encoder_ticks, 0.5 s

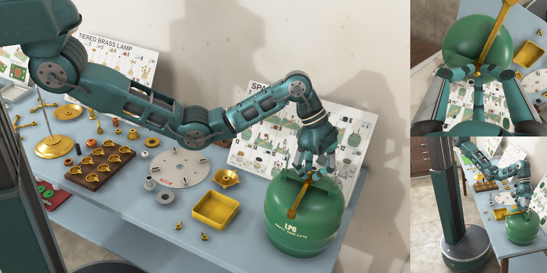R joints 19 53 71 -23 -90 -149, 622 -229 236, 0 0 -100, -55 83 0, 13, tips 0 -17 153, 11 6 153, -13 8 153. Torso joints 653. Base. Camera 113 -849 928, 27 75 -61, 94 -34 0
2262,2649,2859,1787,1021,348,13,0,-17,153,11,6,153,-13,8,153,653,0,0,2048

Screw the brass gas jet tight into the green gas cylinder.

2231,2769,2593,1580,875,828,0,0,1,144,-7,-4,141,8,-5,139,653,0,0,2048
